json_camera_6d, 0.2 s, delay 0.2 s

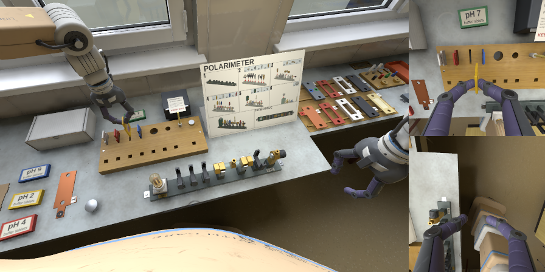R 351 111 446, 0 57 82, 24 80 -55, 35, tips 0 -26 146, 0 25 147. L -284 -53 617, 0 56 83, 97 -20 13, 0, tips 0 8 145, 0 -8 146. Base. Head 5 56. Camera 644, 0 -56 -83
{"right": {"position": [0.351, 0.111, 0.446], "rotation": [0.971, -0.196, 0.135, 0.238, 0.799, -0.553], "gripper": 0.035, "thumb": [0.000, -0.026, 0.146], "index": [0.000, 0.025, 0.147]}, "left": {"position": [-0.284, -0.053, 0.617], "rotation": [-0.245, -0.802, 0.545, 0.970, -0.205, 0.134], "gripper": 0.000, "thumb": [0.000, 0.008, 0.145], "index": [0.000, -0.008, 0.146]}, "base": [0.000, 0.000, 0.000], "head": [0.086, 0.972]}

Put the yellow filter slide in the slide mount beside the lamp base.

{"right": {"position": [0.351, 0.111, 0.447], "rotation": [0.971, -0.196, 0.135, 0.238, 0.799, -0.552], "gripper": 0.035, "thumb": [0.000, -0.026, 0.146], "index": [0.000, 0.026, 0.147]}, "left": {"position": [-0.210, -0.008, 0.566], "rotation": [-0.235, -0.799, 0.554, 0.972, -0.195, 0.132], "gripper": 0.000, "thumb": [0.000, -0.004, 0.139], "index": [0.000, 0.010, 0.137]}, "base": [0.000, 0.000, 0.000], "head": [0.086, 0.972]}
